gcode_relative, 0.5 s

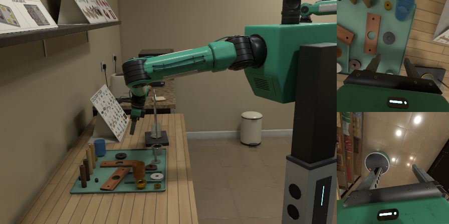R 374 -444 1349, 0 0 -100, 0 -100 0, 110. L 528 543 996, 10 22 -97, 91 -42 0, 68. Camera -974 1066 1555, 86 -42 -29, -44 -90 -3

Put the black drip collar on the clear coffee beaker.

T1 G91 G1 X0.2 Y0.4 Z0.0
T2 G91 G1 X0.0 Y56.1 Z-63.1 A-2.9 B1.3 C-1.3 S68.3
